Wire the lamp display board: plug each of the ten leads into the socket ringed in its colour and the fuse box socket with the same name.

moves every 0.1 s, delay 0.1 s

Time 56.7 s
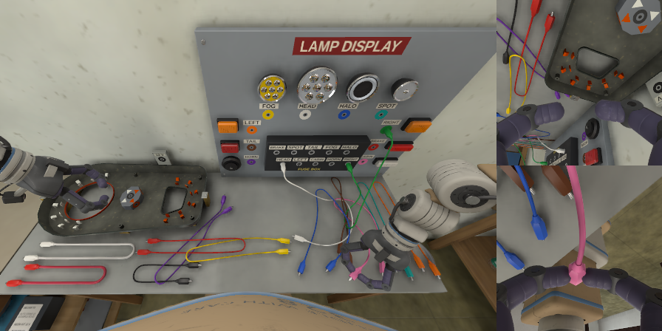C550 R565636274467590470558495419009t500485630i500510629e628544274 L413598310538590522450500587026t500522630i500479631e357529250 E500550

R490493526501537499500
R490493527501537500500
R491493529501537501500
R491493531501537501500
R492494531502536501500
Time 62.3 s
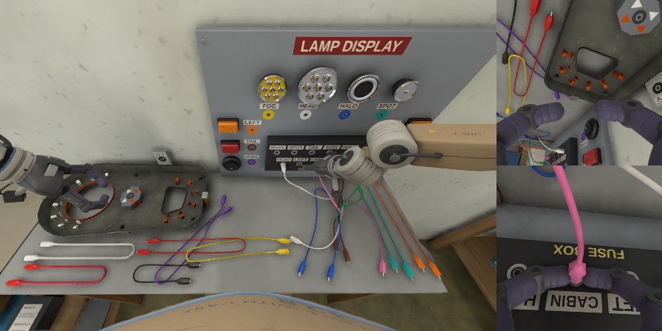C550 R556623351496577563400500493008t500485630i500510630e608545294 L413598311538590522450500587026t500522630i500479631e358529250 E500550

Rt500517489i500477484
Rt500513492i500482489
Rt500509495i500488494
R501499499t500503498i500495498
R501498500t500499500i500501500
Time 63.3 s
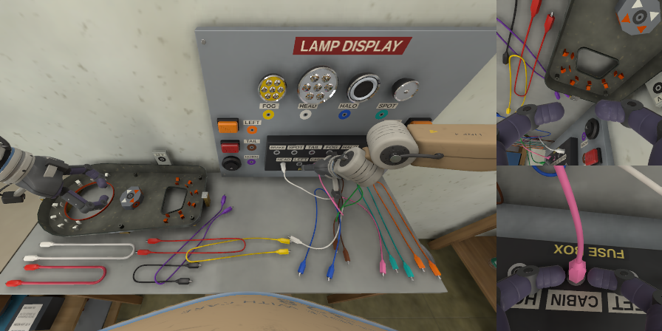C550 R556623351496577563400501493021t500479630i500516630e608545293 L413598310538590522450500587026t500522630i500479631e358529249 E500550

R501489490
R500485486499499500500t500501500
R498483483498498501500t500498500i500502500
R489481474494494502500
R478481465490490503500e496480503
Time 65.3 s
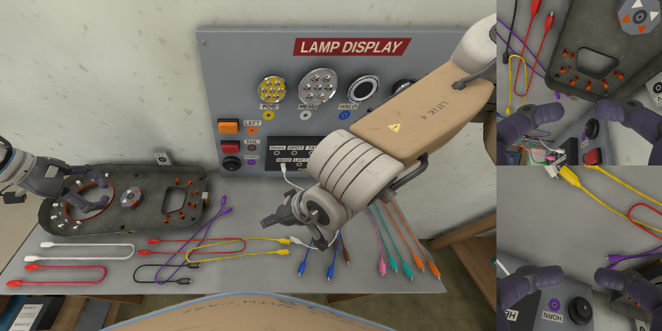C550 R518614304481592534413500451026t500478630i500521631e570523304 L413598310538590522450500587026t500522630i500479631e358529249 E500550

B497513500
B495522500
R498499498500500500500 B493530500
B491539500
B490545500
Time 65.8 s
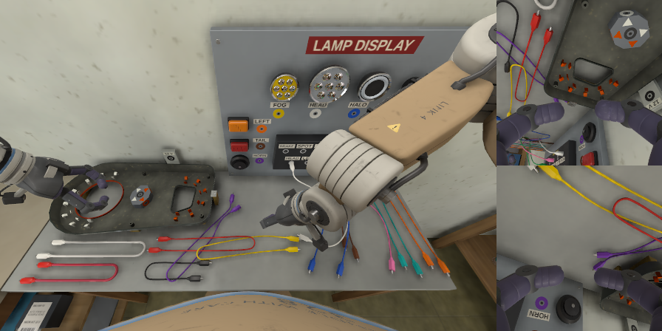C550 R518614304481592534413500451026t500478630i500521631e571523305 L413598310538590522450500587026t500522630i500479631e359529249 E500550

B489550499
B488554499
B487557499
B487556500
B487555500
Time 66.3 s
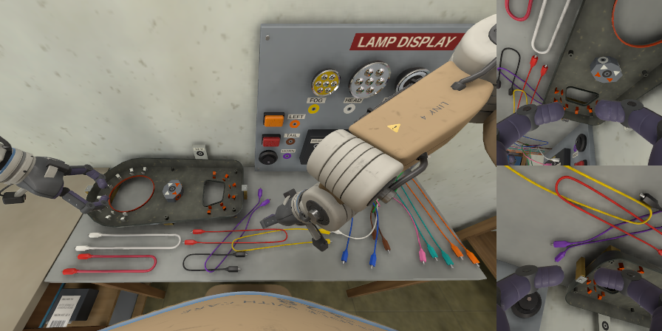C550 R518614304481592534413500451026t500478630i500521631e573523305 L413598310538590522450500587026t500522630i500479631e361529250 E500550

B487554500
B488549500
B490544500
B492536500
B494528500
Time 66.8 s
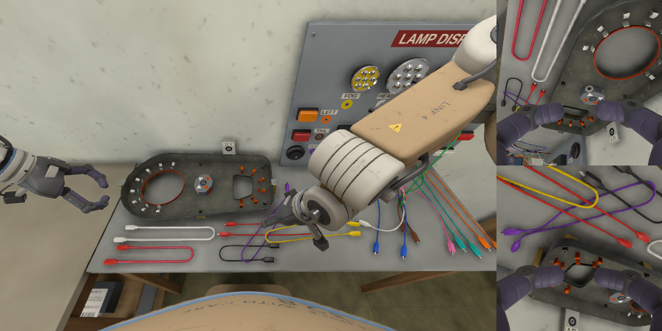C550 R519614304481592534413500451026t500478630i500521631e573523305 L414598310538590522450500587026t500522630i500479631e361529250 E500550

R502499499 B496519500
B498510500
hold
hold
hold
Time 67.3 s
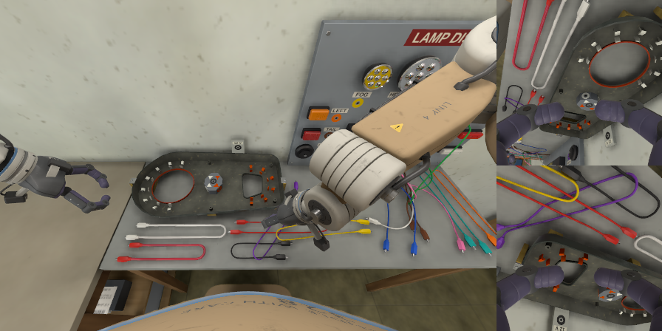C550 R519614304481592534413500451026t500478630i500521631e571523304 L414598310538590522450500587026t500522630i500479631e359529250 E500550

hold
R504502505502500501500 L513507497499504501500t500498500i500502500
R510507513503501502500 L529515496497508502500t500498499i500503499
R517511522504501503500 L547522495496511503500t500493496i500512494e519489547
R520512527505502504500 L556525494496512504500t500498499i500503499e526493556
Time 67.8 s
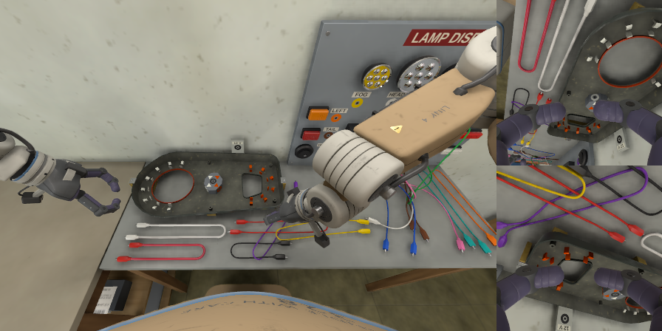C550 R521616308480591537412500452026t500478630i500521631e574525305 L421603310537591516457501590022t500520630i500481630e360527256 E500550

R521513527506502504500 L560526491497513504500t500494497i500510496e533496559
R521513527506503504500 L561526488498513503500t500501501i500500502e541500559
R521512526506503504500 L559525487499512503500t500496499i500506498e546505555
R522511526506504503500 L560525486499511502500t500502503i500494504e553510552
R522512526506504503500 L561525485500510502500t500502502i500494503e559514547
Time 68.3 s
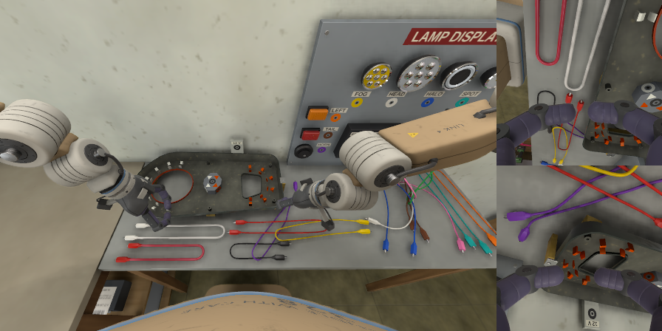C550 R531623323476585546410499456026t500478630i500521631e593536301 L450617304533594504477504597008t500515628i500490627e378525284 E500550

R522512527506505503500 L561525484500510502500e565516541
R522513526506505503500 L560525483501510502500
R522513526506505502500 L558526483502509501500
R520514526506505502500 L556528482503507501500
R518516526506506502500 L553531482503506500500
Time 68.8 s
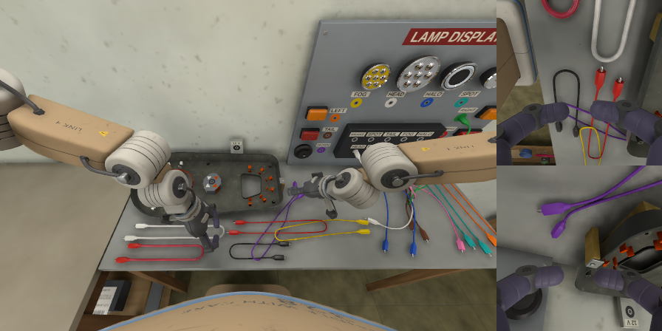C550 R542631337478580556407499464026t500478630i500521631e606545294 L480631296530595499494503600017t500518630i500484630e410534303 E500550

R514520525505505501500 L539531486502505500500
R508522523504504501500e492515502 L522528491
R500520518502503501500 L509517496501501499500
R495516512501502500500
R495509505
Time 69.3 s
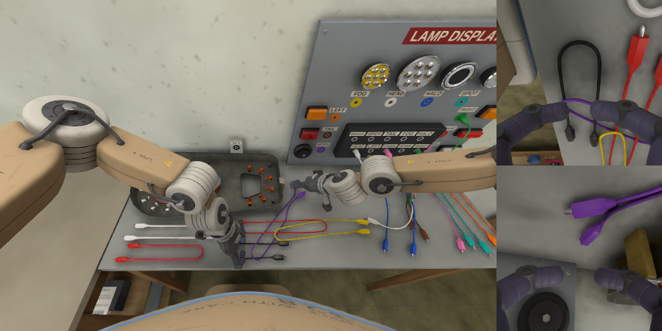C550 R547641350481576563404500471026t500478630i500521631e606552293 L495644291530596500500501600018t500518630i500483631e430548305 E500550

hold
hold
hold
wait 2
R498498498 L498499499
R497498498 L497499499
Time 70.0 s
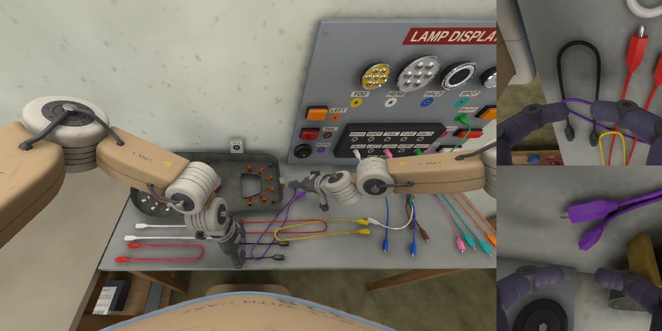C550 R546643351481576563404500472026t500478630i500521631e604554293 L495644291530595500500500600018t500518630i500483631e430548305 E500550

hold
hold
hold
R497508501501497500500 L500508499
R494518503501495501500 L500517499501500501500
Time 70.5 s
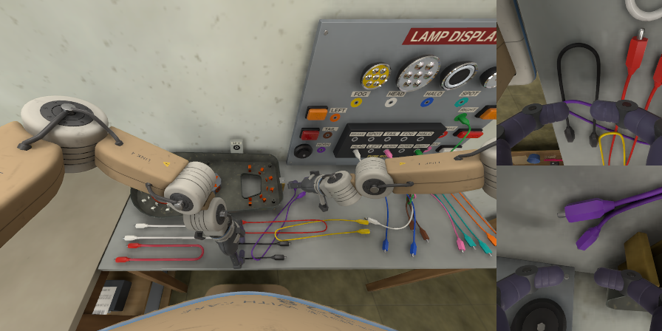C550 R546643350481576563404500472026t500478630i500521631e604554294 L494644291530595500500500600018t500518630i500483631e429548305 E500550

R495522502501496501500 L500520498
R498519500 L500517499e503510498
R502511499 L499513499
R505504498 L499509499
R507499498
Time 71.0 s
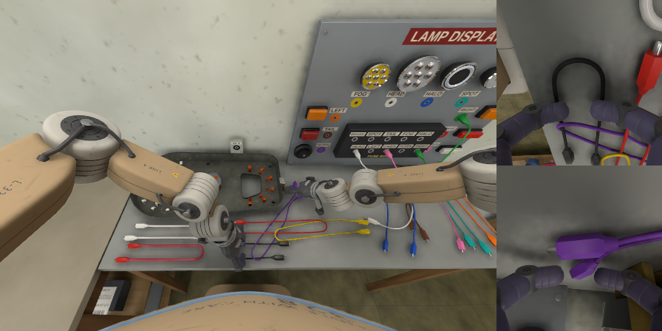C550 R545652351478575562406500467026t500478630i500521631e601560293 L495653292529596500500500600018t500518630i500483631e431554304 E500550

R507499498
R502501499
R497504500
Li500499501
hold
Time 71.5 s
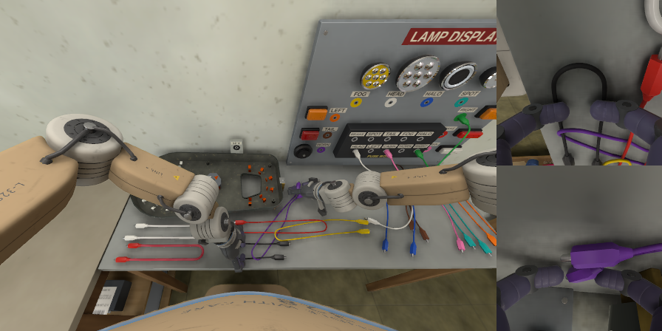C550 R547653352478575563406499467026t500478630i500521630e602561292 L495654291529596500500500600017t500518630i500484630e431555304 E500550

hold
R501500499500509499500 L500500499
R502500500500517499500t500506500 L500501499i500498501
R501501500500514500500
R500502499
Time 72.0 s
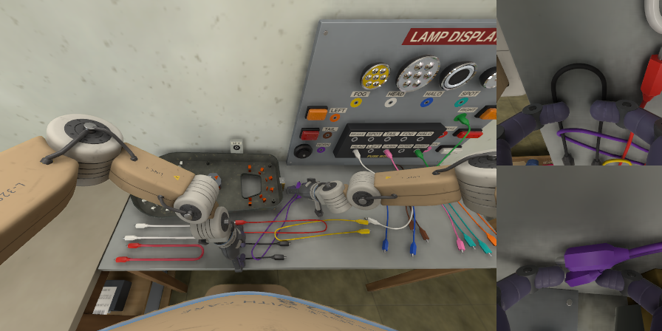C550 R547654352485575565403500478024t500480630i500521630e600563293 L495654292529596500500500600017t500518630i500484630e431555304 E500550

R500502499t500502500
hold
Rt500502501
Rt500501499i500495498 Lt500500501
Rt500508495i500483492
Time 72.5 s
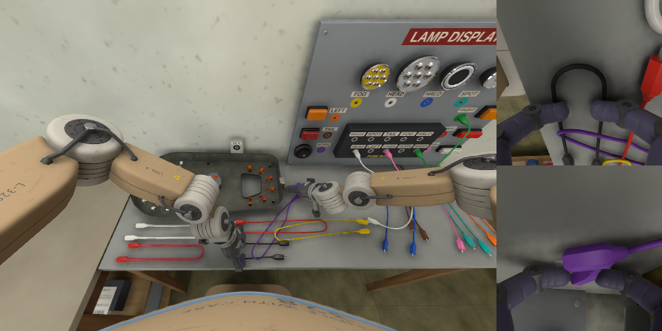C550 R547654353488575566401500483020t500484629i500521630e599564293 L495654292529596500500500600017t500518630i500484630e431555304 E500550

Rt500514491i500474485 Li500498502
Rt500515490i500476485
Rt500517490i500479489 Li500498502
Rt500518489i500480490
hold
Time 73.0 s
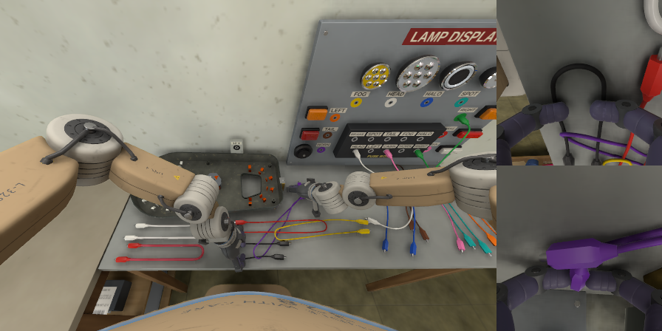C550 R548654352488575565401500483009t500486628i500512625e599564293 L495654292529596501500499600017t500517630i500483630e431555304 E500550

hold
R501495496499501500500e500495502
R504489494
R508481493499502499500t500515488i500481490
R511478489498502499500t500512491i500486494
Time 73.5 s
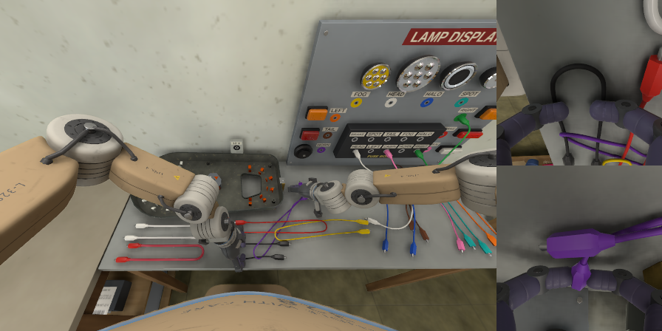C550 R549652351489575565401500484009t500488629i500513627e600562293 L495654292529596500500500600017t500517630i500483631e431555303 E500550

R516476485498504500500t500509494i500491498
R520478481497506500500t500510493i500489497
R523479478497508499500t500512491i500486494 Li500497502
R525481475497509499500t500514489i500482490
R527482473497510499500t500515488i500480488e516488492
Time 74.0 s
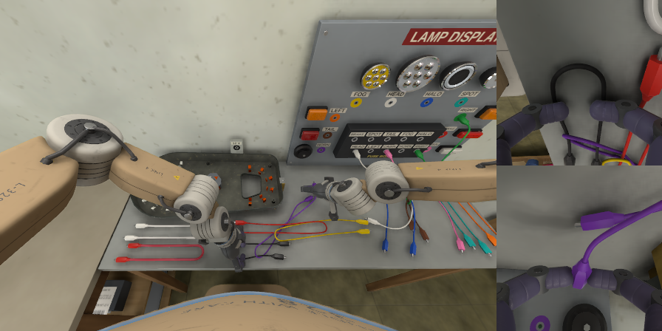C550 R559641342496578562400500493010t500488629i500514629e610556289 L495654292529596500500500600017t500517630i500483631e431555303 E500550

R528482472497510500500t500517486i500478486
R528482473496510500500i500478487 Lt500501501
R529482474496510500500t500519486i500476487
R531483477497508499500
R533485481497507499500
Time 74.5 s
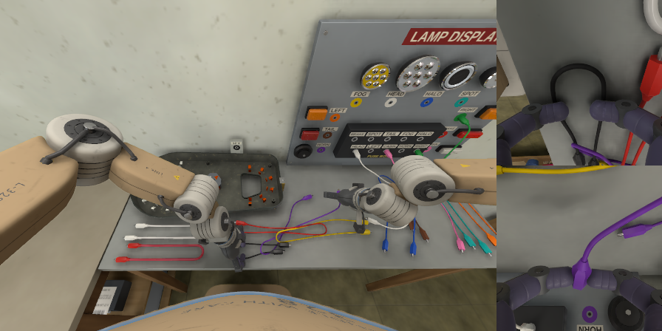C550 R574632328505582557401499510009t500488629i500513628e619550283 L495654292529596500500500600017t500517630i500483631e431555304 E500550

R536487485498505500500
R538489489498503500500
R539489491t500516488i500479490
R540489493499501500500t500513491i500485494
R539489493499502500500t500509493i500490497
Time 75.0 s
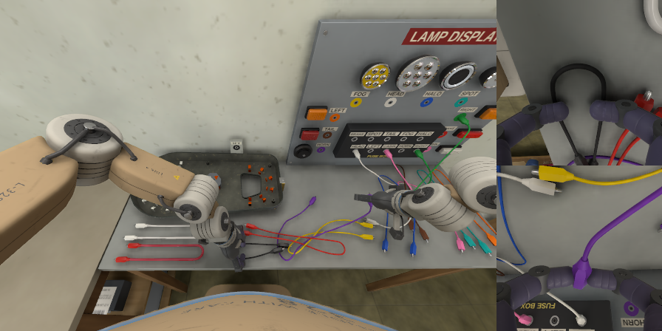C550 R593627322509584554401500516009t500488630i500514629e632545266 L495654292529596501500499600018t500517630i500483631e431555304 E500550

R539489493
R541489493499501500500t500510492
R541489493499501500500
R539490493499501500500t500509493i500487494
R536490494499501500500
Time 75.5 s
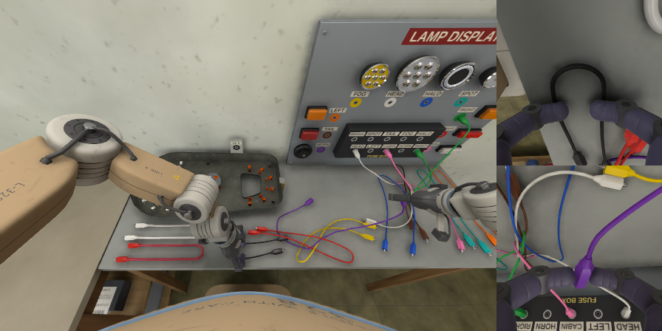C550 R614622319510585552402500519010t500489629i500515631e640540245 L494654292529596501500499600018t500517630i500483631e431555304 E500550

R531491494499501500500 Lt500502500
R524492495499501500500
R514495497
Lt500501501
Lt500500501
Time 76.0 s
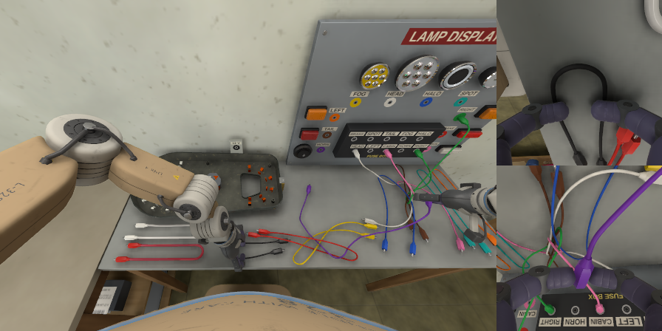C550 R627619317510585551402500520010t500489629i500515631e641539235 L494654292529596500500500600019t500518630i500483630e431555304 E500550

hold
hold
hold
hold
hold
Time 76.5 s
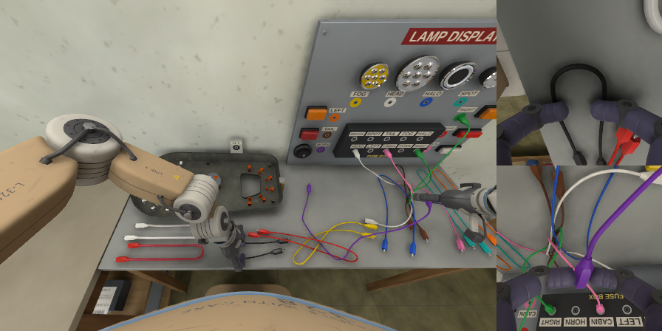C550 R627619317510585551402500520010t500489629i500515631e641539235 L494654292529596500500500600018t500518630i500483631e431555304 E500550

Rt500508495i500486493
hold
hold
Lt500500501
hold
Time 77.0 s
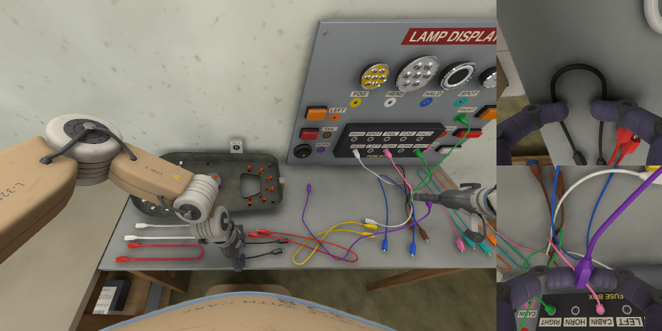C550 R627619317510585551402500520010t500489629i500515631e641539235 L494654292529596500500499600018t500518630i500483631e431555304 E500550

hold
R506502504492499502500 Li500497502
R513507511484497503500
R519509524479495504500t500509494i500485491
R520508533479493504500t500512493i500481488e483497572 Lt500499500
R517505541486492502500t500514491i500478485
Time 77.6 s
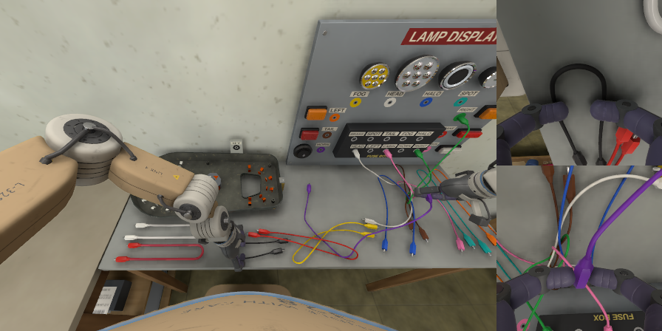C550 R632623324503595532401499514010t500489629i500515631e639539247 L494654292529596501500499600018t500518630i500483631e431555304 E500550

R514499546497493499500t500515490i500476484
R508499542505494498500t500517488i500474482
R505498538509495498500t500518486i500473481
R502499535511496498500 Lt500501500
R500499533511497498500
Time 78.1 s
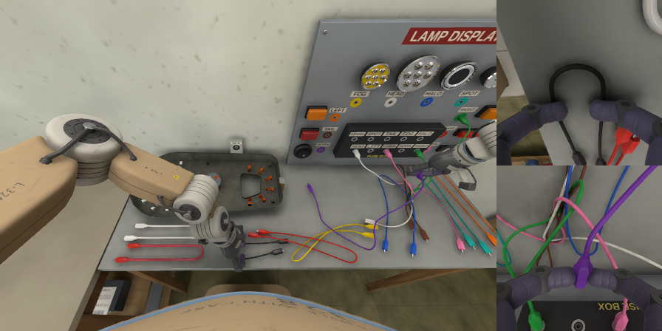C550 R638624345500595531400499502009t500489629i500514630e629539271 L494654292529596501500499600018t500517630i500482631e431555304 E500550

R499500527508499499500
R499501521505499499500 Li500498502
R499501512t500517487i500474482
Rt500514490i500479487
Rt500510493i500484492
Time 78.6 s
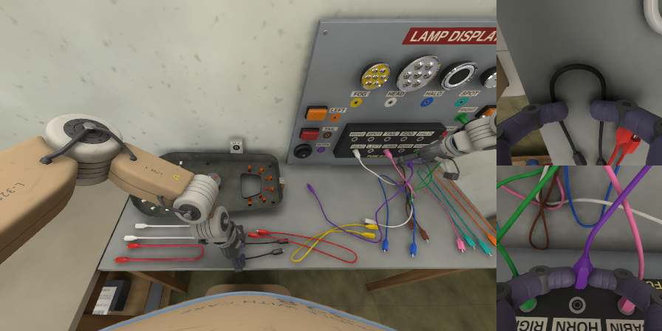C550 R638625357500592540400500500009t500489629i500514630e625542278 L494654292529596500500500600018t500518630i500483631e431555303 E500550

R499497498501501500500t500508495i500488494 Li500498501
hold
hold
R499497503501497500500
R499496508501495500500
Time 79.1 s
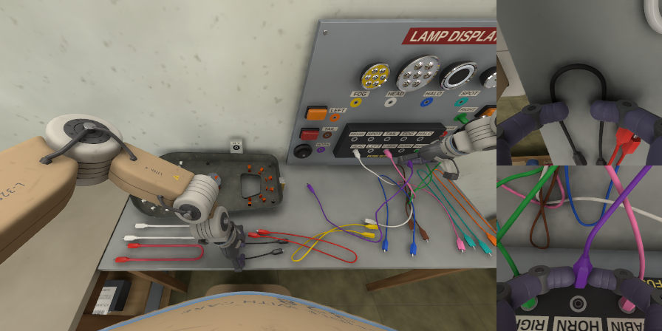C550 R638625357500591541400500500009t500489630i500514630e625542278 L494654292529596500500500600018t500518630i500483631e431555303 E500550

R499495511501494500500
R499495511502495500500
R499496509
R499497506501499499500
R499497504 Lt500500501
